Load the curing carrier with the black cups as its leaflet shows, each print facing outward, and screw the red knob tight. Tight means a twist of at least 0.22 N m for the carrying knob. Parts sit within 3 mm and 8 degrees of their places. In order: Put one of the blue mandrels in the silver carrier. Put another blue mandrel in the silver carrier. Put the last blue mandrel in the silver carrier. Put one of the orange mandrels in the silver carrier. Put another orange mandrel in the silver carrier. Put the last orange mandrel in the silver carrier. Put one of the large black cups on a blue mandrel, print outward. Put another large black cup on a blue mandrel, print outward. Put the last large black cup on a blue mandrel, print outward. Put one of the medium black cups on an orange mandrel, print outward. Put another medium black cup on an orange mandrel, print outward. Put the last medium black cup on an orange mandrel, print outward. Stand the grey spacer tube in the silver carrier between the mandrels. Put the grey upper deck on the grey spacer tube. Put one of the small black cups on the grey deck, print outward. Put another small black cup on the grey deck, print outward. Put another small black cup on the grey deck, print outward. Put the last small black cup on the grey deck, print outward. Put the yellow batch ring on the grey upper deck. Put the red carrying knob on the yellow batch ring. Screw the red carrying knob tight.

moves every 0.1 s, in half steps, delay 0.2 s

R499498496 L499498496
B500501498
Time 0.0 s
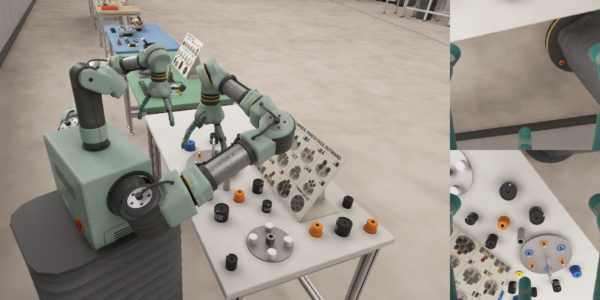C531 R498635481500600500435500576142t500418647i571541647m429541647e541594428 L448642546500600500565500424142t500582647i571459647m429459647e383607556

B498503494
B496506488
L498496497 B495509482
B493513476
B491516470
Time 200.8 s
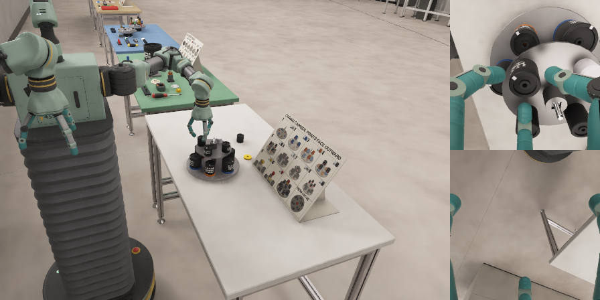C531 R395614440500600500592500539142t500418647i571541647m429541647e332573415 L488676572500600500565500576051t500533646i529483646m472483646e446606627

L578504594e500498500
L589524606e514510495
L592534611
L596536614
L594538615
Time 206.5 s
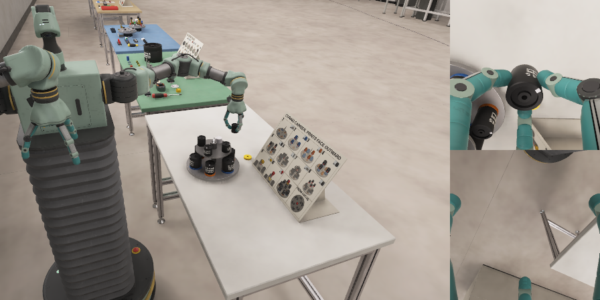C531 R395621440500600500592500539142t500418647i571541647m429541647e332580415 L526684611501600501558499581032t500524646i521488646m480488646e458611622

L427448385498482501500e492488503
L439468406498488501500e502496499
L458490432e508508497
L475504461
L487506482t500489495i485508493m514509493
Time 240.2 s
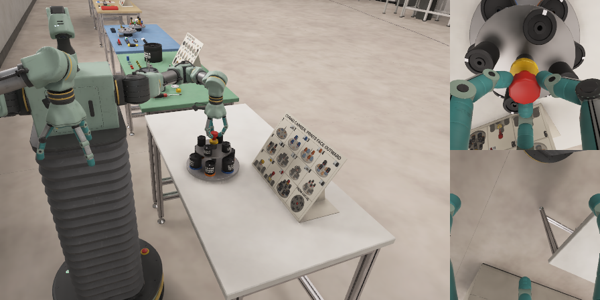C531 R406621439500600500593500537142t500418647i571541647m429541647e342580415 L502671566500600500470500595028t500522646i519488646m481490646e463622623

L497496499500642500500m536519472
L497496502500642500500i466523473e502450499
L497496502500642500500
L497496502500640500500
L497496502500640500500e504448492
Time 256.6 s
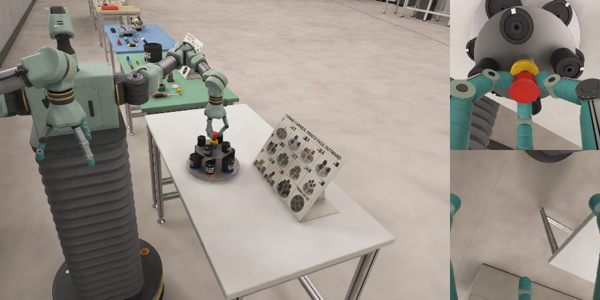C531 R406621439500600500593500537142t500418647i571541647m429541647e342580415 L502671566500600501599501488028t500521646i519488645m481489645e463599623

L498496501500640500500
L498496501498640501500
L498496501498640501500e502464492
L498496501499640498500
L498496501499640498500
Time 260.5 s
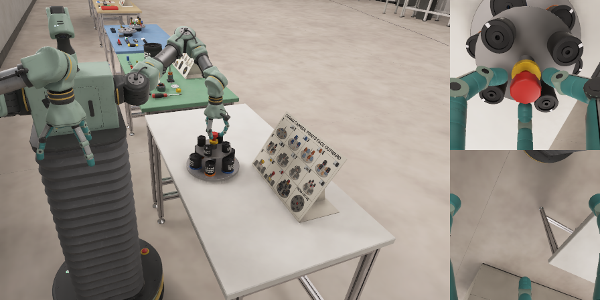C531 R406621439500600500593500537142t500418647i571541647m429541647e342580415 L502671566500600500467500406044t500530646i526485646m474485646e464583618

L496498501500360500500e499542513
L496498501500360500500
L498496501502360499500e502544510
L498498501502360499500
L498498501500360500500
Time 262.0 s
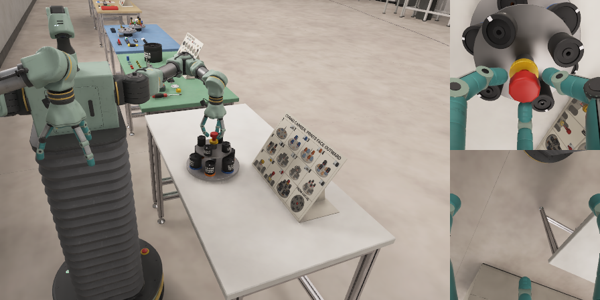C531 R406621439500600500593500537142t500418647i571541647m429541647e342580415 L502671566500600500525500597044t500530646i526485646m474485646e462613624

L496496501500408500500t500496500i497502500
L498496501500454500500t500496500m504502500
L498496501t500496500i497502500m504502500
Lt500496500i497502500
L496498501500500500500t500496500i497502500m504502500
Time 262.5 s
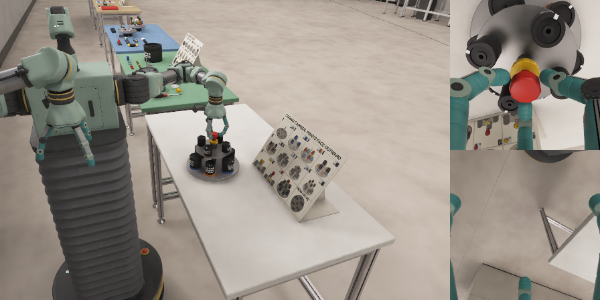C531 R406621439500600500593500537142t500418647i571541647m429541647e342581415 L502671566500600500446500584038t500527646i523486646m477487646e462622623

Lt500501500i497502500
Li501500500m504502500
L498498501t500488495i487508494m513508494
Lt500476489i473516484m527515483
L497498502500508500500t500474487i471517481m529516480
L497498502500544500500t500478489i474515484m525515483
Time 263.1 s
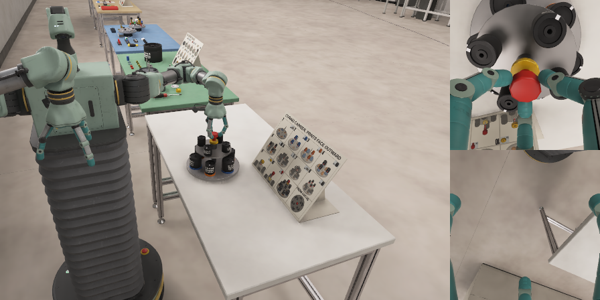C531 R406621439500600500593500537142t500418647i571541647m429541647e342580415 L502671566500600500445500583031t500525646i521488646m481489647e463622623

L497496499500586500500m526515483e502470503
L497496499500616500500t500478489i473516483
L498496501500628500500m527515482
L498496501500630500500t500476488i471518481m529516480e504454499
L498498501500632500500
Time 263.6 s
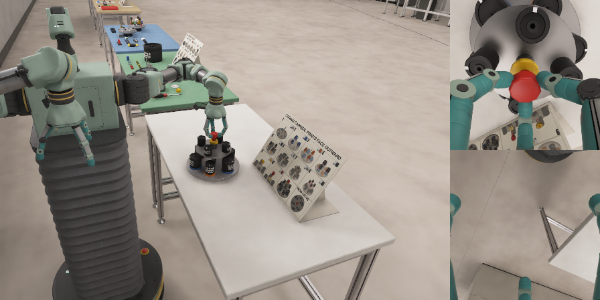C531 R406621439500600500593500537142t500418647i571541647m429541647e342581415 L502671566499600500483500599028t500522646i519488646m482490646e463617624

L498498501499632498500t500473485i468520477m532518476
L498498501499632498500t500472484i467520475m534519474
L497496502500630500500t500471483i465521473m535519473e502454496
L498496501500630500500
L498496501500630500500
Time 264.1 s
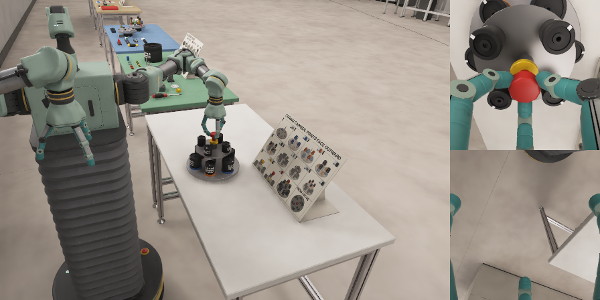C531 R406621439500600500593500537142t500418647i571541647m429541647e342580415 L502671565500600500574500567028t500522646i519488646m482489646e463606623

L498496501500630500500t500472484e506458491
L498496501499630498500
L499496503499632498500
L499496503499632498500e502464492
L499496503500632500500
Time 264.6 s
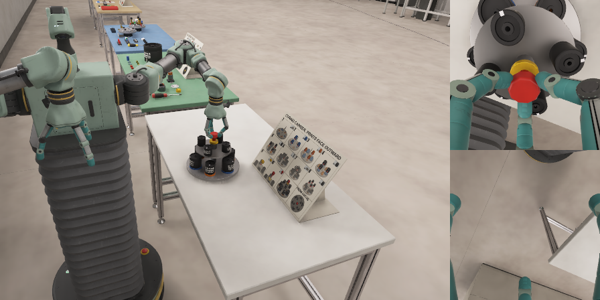C531 R406621439500600500593500537142t500418647i571541647m429541647e343580415 L502671565499600501596501474028t500521645i519487646m482489646e463596622

L499496503500630500500
L499496503500630500500e505466487
L499496503499630498500
L499496503499632498500
L501496502499632498500e505470487
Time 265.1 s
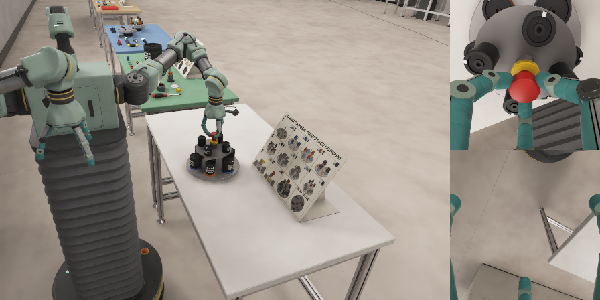C531 R406621439500600500593500537142t500418647i571541647m429541647e343580415 L502671566500600501530501404028t500522645i518487645m481490646e464587619

L500496500500630500500i467522473m537518472
L500498500500622500500
L500498500500614500500m536517473e506476488
L500496500499602498500
L500496500499590498500
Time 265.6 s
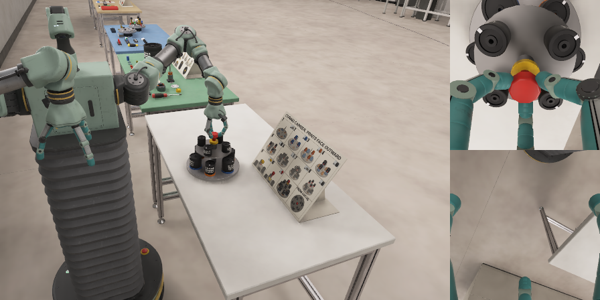C531 R406621439500600500593500537142t500418647i571541647m429541647e343580415 L502671566500600501436500423028t500522645i518487645m481490646e465580616

L498496501500574500500i469523474m537515473e504488492
L498496501500560500500
L499496503500546500500i472526475m540512473
R497498502 L499496503499532498500
L498496504499520498500i474527476m542510472
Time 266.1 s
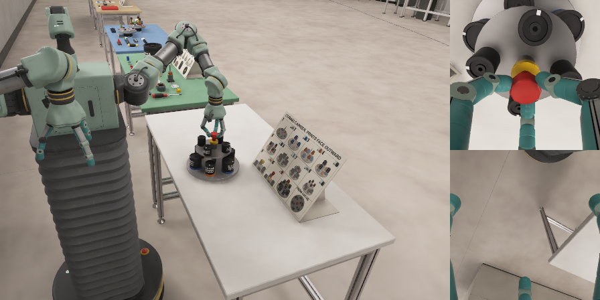C531 R406621439500600500593500537142t500418647i571541647m429541647e343580415 L502671565500600500403500477028t500522645i515485645m478492646e466577614

hold
hold
Lt499472484i474529476m542509472
hold
Lt499478489i477521482m535510479
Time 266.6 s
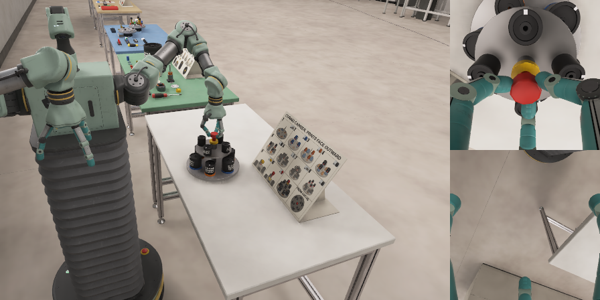C531 R406621439500600500593500537142t500418647i571541647m429541647e343580415 L502671565500600500400500491028t500522645i514485645m478493646e466576614

Lt500492497i492508496m512503496
Lt500501500i500499500m499500500
Lt500502500i502499500m499499500
Lt500503500i503499500m498498500
Lt500503500i503499500m497497500
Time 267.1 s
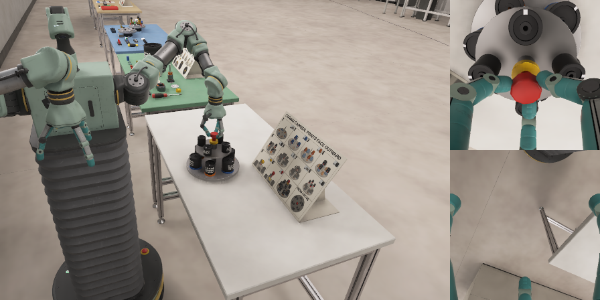C531 R406621439500600500593500537142t500418647i571541647m429541647e343580415 L502671565500600500400500492031t500524646i515484645m476493646e466576614

Lt500506500i508499500m496494500
Lt500506500i508500500m498495500
Lt500503500i507501501m499495500
hold
L498494501t500505501i506498501m496496501
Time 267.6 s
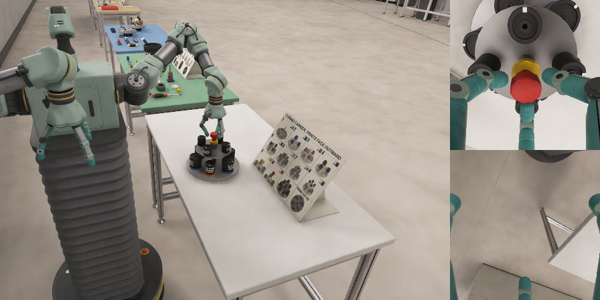C531 R406621439500600500593500537142t500418647i571541647m429541647e343580415 L502671566500600500400500492044t500531646i524483646m473487646e465576614

L498482501t500512500i511495500m490493500
L498466501i511495500
L500448493t500507500
L502436482m497498500e495476489
L509424457e512476479
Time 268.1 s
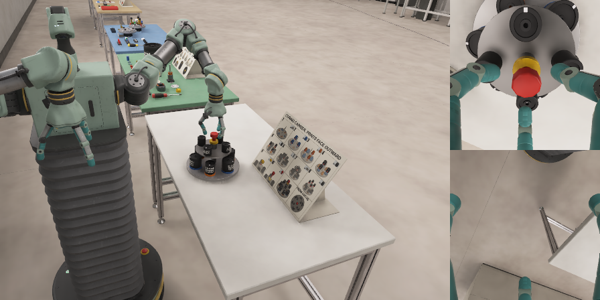C531 R406621439500600500593500537142t500418647i571541647m429541647e342580415 L502668566500600500400500492066t500542646i535480646m465480646e464574614

L516418435
L522418416
L522422412
L516436425
L511452446
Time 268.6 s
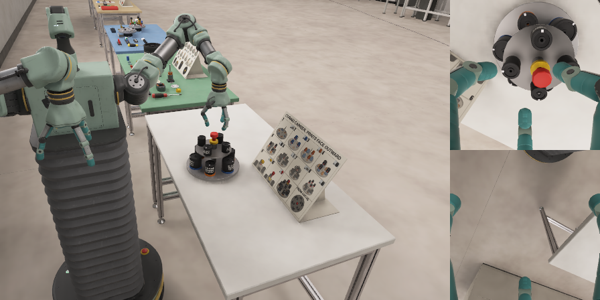C531 R406621439500600500593500537142t500418647i571541647m429541647e342580415 L506651553501600500400501492070t500543647i537479646m463479647e467568609

L505472472
hold
hold
hold
L498498501500500500500
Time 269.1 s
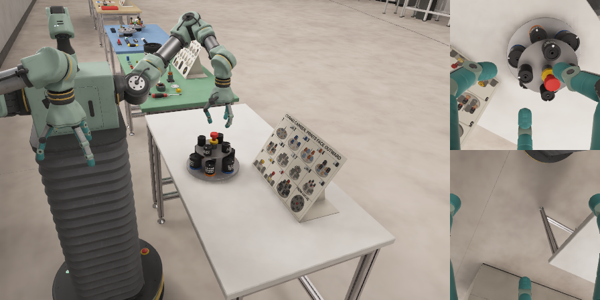C531 R406621439500600500593500537142t500418647i571541647m429541647e342580415 L508644544500600500400500492070t500543647i537479646m463479647e473565602

hold
hold
hold
hold
hold
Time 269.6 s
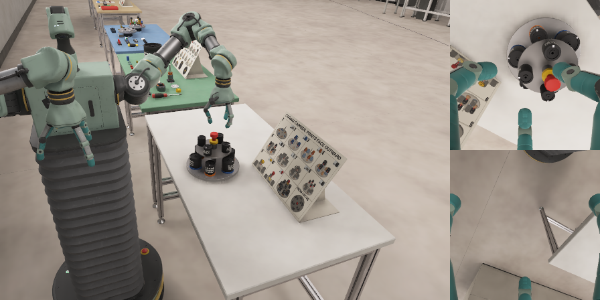C531 R406621439500600500593500537142t500418647i571541647m429541647e342580415 L509644544500600500400500492070t500543647i537479646m463479647e473565602

hold
hold
hold
hold
hold
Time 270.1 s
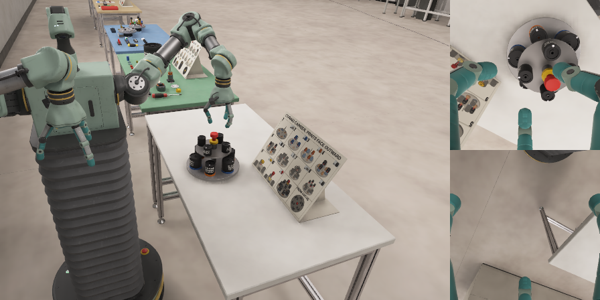C531 R406621439500600500593500537142t500418647i571541647m429541647e342580415 L509644544500600500400500492070t500543647i537479646m463479647e473565602

hold
hold
hold
hold
hold
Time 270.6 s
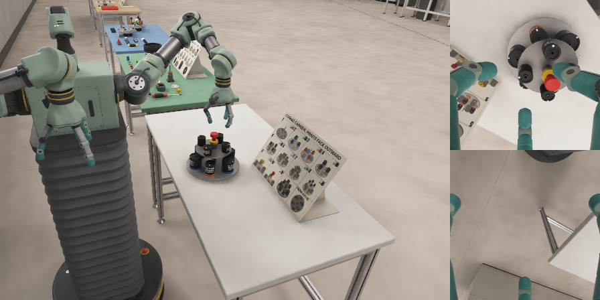C531 R406621439500600500593500537142t500418647i571541647m429541647e342580415 L509644544500600500400500492070t500543647i537479646m463479647e473565602

done
